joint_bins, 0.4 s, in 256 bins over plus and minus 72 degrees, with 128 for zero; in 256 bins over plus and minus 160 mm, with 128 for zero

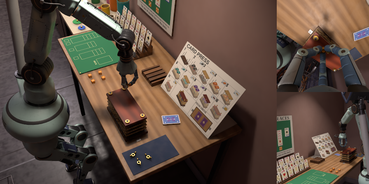R joints 33 5 113 6 54 40, 332 -215 183, 0 0 -100, 23 -97 0, 10, tips 0 -11 147, 12 6 146, -13 7 147. Torso joints 228. Base. Camera -50 -1092 1079, 32 63 -71, 89 -45 0

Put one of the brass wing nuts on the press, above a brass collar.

122 124 134 127 125 133 0 128 128 128 128 128 128 128 128 128 128 128 128 128
